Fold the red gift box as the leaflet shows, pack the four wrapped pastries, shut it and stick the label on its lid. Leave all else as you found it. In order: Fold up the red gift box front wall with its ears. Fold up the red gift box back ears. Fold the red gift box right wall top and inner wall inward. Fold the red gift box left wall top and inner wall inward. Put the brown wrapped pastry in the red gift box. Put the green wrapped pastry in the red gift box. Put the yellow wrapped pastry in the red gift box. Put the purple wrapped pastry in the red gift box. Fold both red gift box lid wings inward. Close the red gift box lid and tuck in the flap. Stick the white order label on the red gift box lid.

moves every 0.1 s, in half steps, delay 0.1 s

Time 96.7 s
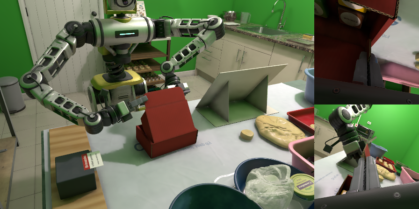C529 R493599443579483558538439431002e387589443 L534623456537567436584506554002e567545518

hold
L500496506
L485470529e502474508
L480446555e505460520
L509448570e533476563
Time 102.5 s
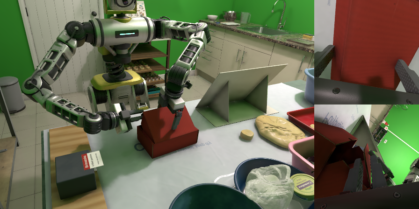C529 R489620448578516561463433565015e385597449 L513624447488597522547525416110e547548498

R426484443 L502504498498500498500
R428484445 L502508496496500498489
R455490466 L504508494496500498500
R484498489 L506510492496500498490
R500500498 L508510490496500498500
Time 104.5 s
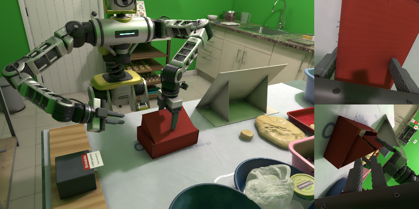C529 R471615427578547543499434575015e371580446 L514628445499600503550503413084e549544500

R477488439483540565504 L495518512492500494518e498486502
R480490441483540567500 L491510516504500502500
R480492441483538567505 L489504518512500507500
R480496441481538567500 L493512514512500507500
R482498443481540567506 L496522510
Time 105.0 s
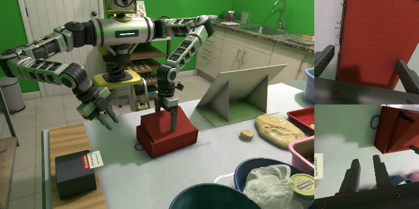C529 R465611409538593504564471572024e381565437 L512630448501600497550497414110e549542501

R484500445481540567500 L496526510
R486500447483538567506 L498524508
R486500449483538567500 L498518506
R486500455483536563500
R491500474490522538500
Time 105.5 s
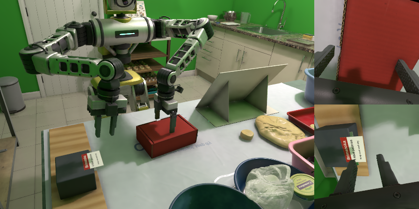C529 R461611396481597485585524546036e404560431 L512634449501600498550498413110e549544500

hold
R498502500500500504500
hold
hold
L521476515504496502500
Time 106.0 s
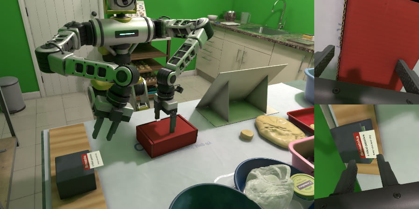C529 R459610392462591483584541536036e414559430 L512634449501600498550498414110e549544500

L541448524504490502484
R502504502500500502500 L543446512502472502500
R504508500496500506500 L532466501502456500474
R506516494493500516500e534496503 L526480491502442500500
R508522492491500522500e552490504 L526488489502434500481
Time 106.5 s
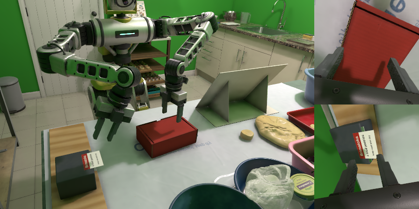C529 R460612392459589481582545536036e418559431 L520624452500600499570499429075e555537507

R510522490489500524500 L527490487500430500500
R510524490489500526500 L525490485500430500481
R510524492489500526500 L523490483500430500500e494488500
R510524494489500526500 L523490485500430500481e492486498
R510522492489500524500 L523490485500430500500
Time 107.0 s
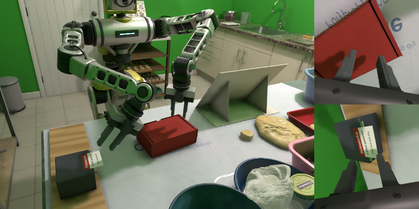C529 R462618389439574473568567530036e434562435 L527622448500600500599500488023e554535507

R510522492489500524500 L523490485500430500482
R512522492489498526500 L523492485500430500500e500502500
R512520492489498524500 L521490487500436500500e504506502
R508510496493500514500 L514494491500460500500e504508500
hold
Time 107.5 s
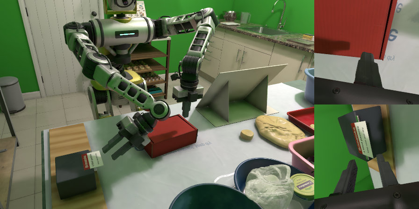C529 R465624387424555467551583522036e451571445 L533619444499600500588500548000e554535507

hold
hold
hold
hold
R498500500
L498500502
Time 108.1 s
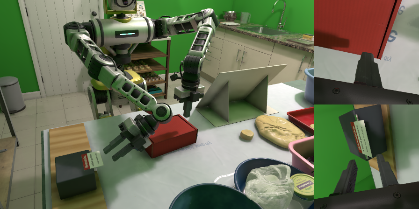C529 R465624387423555467550584522036e451571445 L533619444500600500587500550000e554535507

hold
hold
hold
R478516489
R457530480500498502500
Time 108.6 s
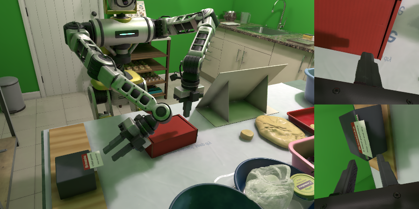C529 R463625386423555467550584522036e450571444 L533619444500600500587500550000e554535507

R459528482
R474518489
R488508495
R498502498500500500477
R502498500
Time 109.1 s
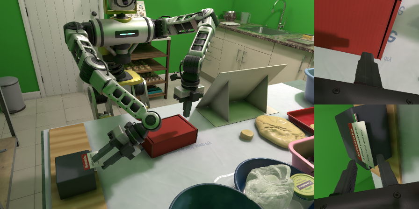C529 R457629383423554466549584522031e445572441 L533619444500600500587500550000e554535507

R500496500
R500498500500500498487
hold
hold
L500500500
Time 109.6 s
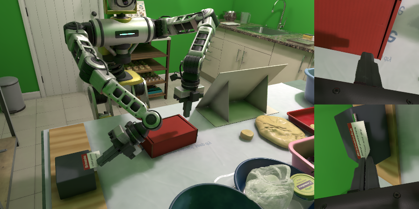C529 R457629384424555466550583522000e445572441 L533619444500600500587500550000e554535507

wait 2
R498496498507500482500
R498494498516500463500 L500500500
R496494498522500451500
R496494500524500447500
R496494500524500447500
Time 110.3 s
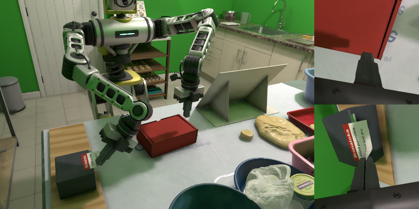C529 R457628384443579475572562532000e432566434 L533619444500600500587500550000e554535507

R498494500524500447500
R498494500524500447500
R498492500522500447500
R498490500520498453500
R500486500516498459500
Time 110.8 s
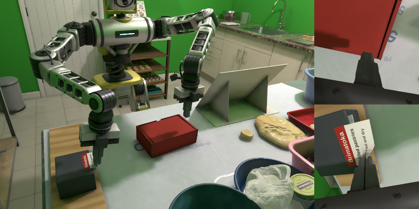C529 R456628383490599495591511540000e408564431 L533619444500600500587500550000e554535507

R502480498513500467500
R504476498511500474500
R504482496
R504486496500502494500
hold
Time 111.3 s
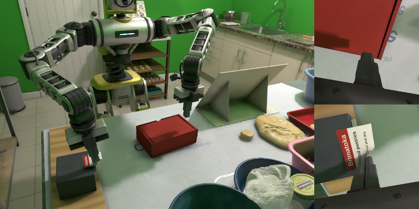C529 R456624383513599505591486540000e399565432 L533619444500600500587500550000e554535507

hold
R504462502480474507500
R512428507461450514500
R534444537453444516500
R561484568455446516500
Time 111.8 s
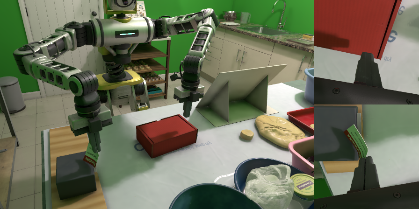C529 R458614385507599488579502561000e395561432 L533619444500600500587500550000e554535507

R576502585459448516500
R582504589459448514500
R582506591459450514500
R582506591459450514500e564496491
R584504591459450514500e580500495
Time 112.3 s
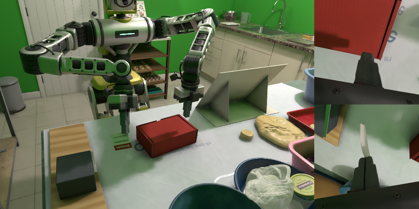C529 R479615408509587452539541583000e400560431 L533619444500600500587500550000e554535507

R584502591459450516500e592506500
R584504593461450514500e600506508
R586504595461450514500e607502516
R586502595459448514500e613490525
R582506591461450514500e616480537
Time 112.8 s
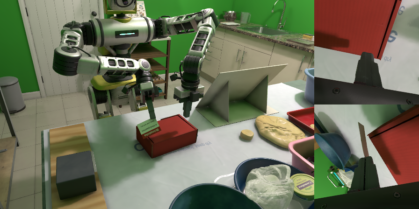C529 R502615434528566430493574567000e426561432 L533619444500600500587500550000e554535507

R563530571470464511500e592498536
R540550544480478507500e561524531
R519540521490488502500e529522517
hold
hold
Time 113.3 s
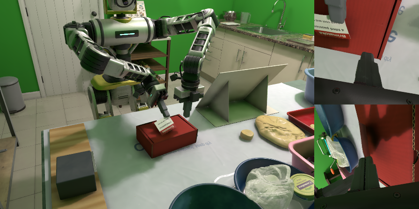C529 R515623448542552426473585545000e447562441 L533619444500600500587500550000e554535507

R500500500502500500500
hold
R498502502498510506500e523494513
R496502504495520512500e547484528
R496500508493524512500e554486536
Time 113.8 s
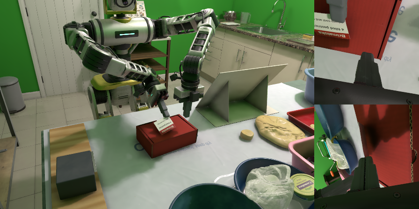C529 R514623448535553423473585546000e452560444 L533619444500600500587500550000e554535507

R496500508495524512500e548490536
R496500504496516508500e529494523
hold
R500500500
hold
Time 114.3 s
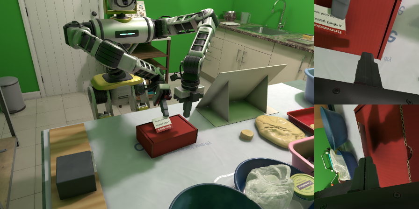C529 R514623449522552418473585546000e459559449 L533619444500600500587500550000e554535507

R500502502 L494502498500500500522
R500510500 L461516486
R500518500 L425532473500500498526
R500522500 L409538468
R500522500 L413538472
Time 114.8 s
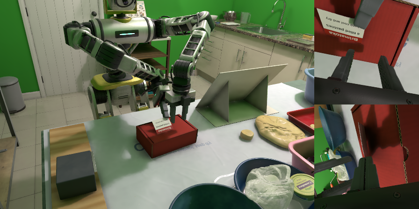C529 R514626449522552418473584546000e459560449 L522623440501600500587499550044e549538502

R500518500 L445540486
R500512500 L480542499
L498538504
R500502500498500500510 L500530502
R500500500498500500509 L500516500
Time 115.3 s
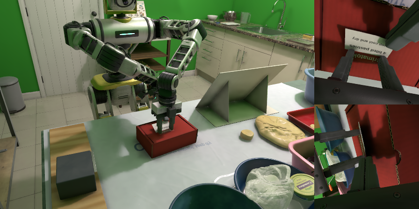C529 R514629449522552418473585546000e459563450 L512634438500600500587500550044e541545495

R500500502500500500500
hold
hold
hold
R495482522500500500505
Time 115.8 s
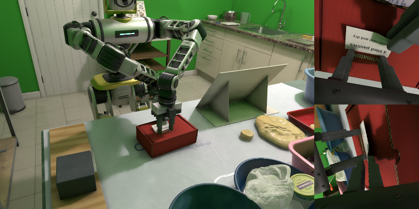C529 R514629450523552417474585546008e460563450 L512634437500600499587500550044e541545495

R488470543
R483500533
R480538511500500500494
R488546500
R496534500 L500510502
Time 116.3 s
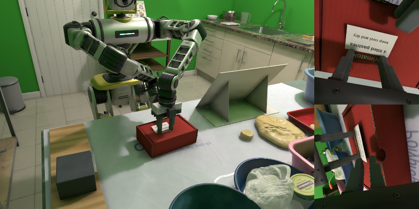C529 R510631456523552417473585546004e461565451 L512634437501600499587500550044e541545495

R500518500 L495510512
R500514498 L487510525
R500512498 L481510533
L482510537
L483510535
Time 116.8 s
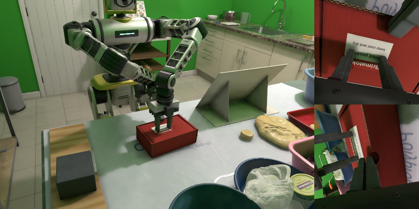C529 R510633456523550417474586545002e461567452 L510634441501600498586500550044e542543496

L483508535504500502468
L487508523
L498508506
L506508490
L515506477
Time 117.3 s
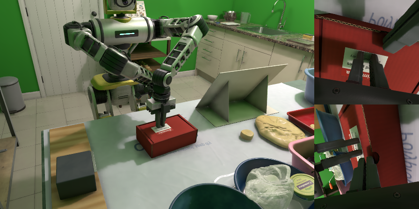C529 R510633456523550417474586544002e461567452 L507634446500600499586500550012e542541497

L521506469
L521506469
L521506467
L519508469500500498518
L515508479
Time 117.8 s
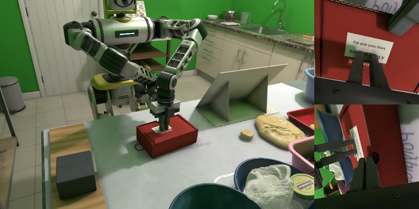C529 R510633456523550416475586544002e461567452 L511634439500600500586500550012e541545495

L505508486
L504508492
hold
hold
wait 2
R488476491510498504507 L508474498
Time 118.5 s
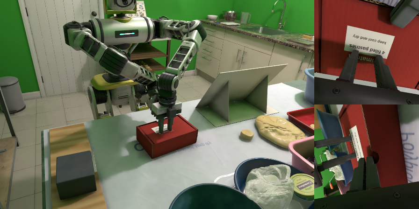C529 R510633456523550416475586544002e461567452 L512634438500600500587500550030e541546495

R473444477516494505517e466420459 L514440501500500500504
R452436458522492505500 L531426515
R436450447530490505511 L549434532500500500507
R429458439534488505500e361422434 L560444536
R427458439534488505510 L562446535500500500503e542456550
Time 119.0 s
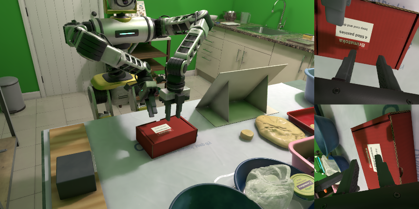C529 R498620446526566430468574558030e446550440 L521619442500600500587500550037e547536501

R428458443532488507500 L564444537
R432460447530488505500 L559448534
R459476468520492503500 L537470520
R488492489
hold
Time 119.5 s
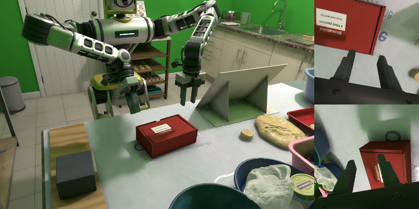C529 R483611434529582451458557571040e407536433 L534607450500600500587500550040e558527514

L500502500
hold
hold
hold
hold
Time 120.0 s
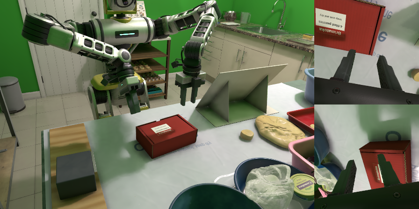C529 R483611434529582451459557571040e408536433 L534607450500600500587500550040e557527513

hold
hold
hold
hold
hold
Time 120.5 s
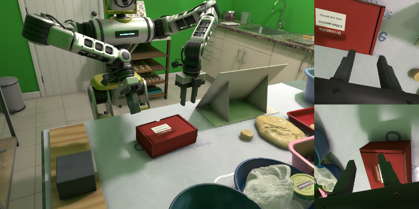C529 R483611434529582451459557571040e408536433 L534607450500600500587500550040e557527513

done
